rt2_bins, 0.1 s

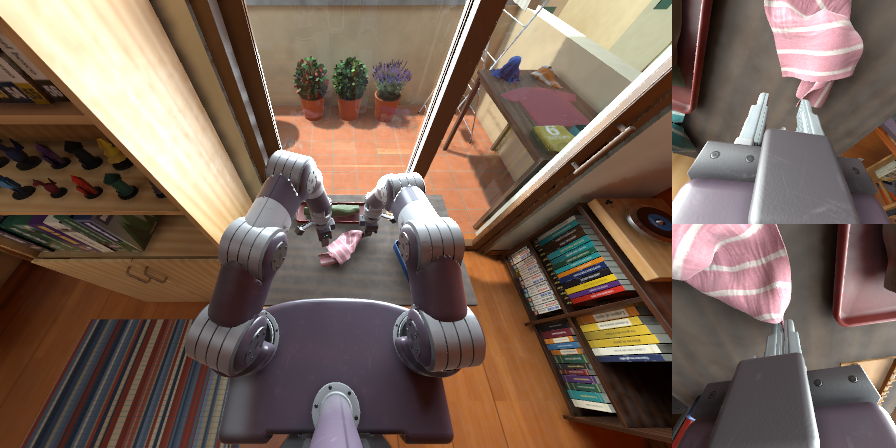R 515 -141 35, -1 0 -100, 100 0 -1, 3. L 454 51 89, 0 0 -100, -96 -29 0, 39. Base. Head 0 57. Camera 14 -1 893, 54 0 -84, 0 -100 0

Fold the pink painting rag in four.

0 128 128 128 128 128 128 246 128 123 124 127 128 142 149 128 128 128 128 128
